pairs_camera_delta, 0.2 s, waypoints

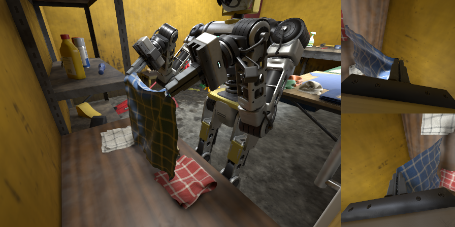R -135 -138 556, -60 76 -24, 53 61 59, 2. L 4 -54 353, -82 58 -2, -41 -60 -69, 2. Base. Camera 1269, -2 -89 -46

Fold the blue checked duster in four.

R: position x=+1 y=-12 z=-3 rotation rx=+1.8 ry=-0.2 rz=+4.7 grip=-2 | L: position x=+6 y=+7 z=+5 rotation rx=+0.6 ry=-2.1 rz=-1.3 | base forward=+0 left=+0 turn_left=+0.0
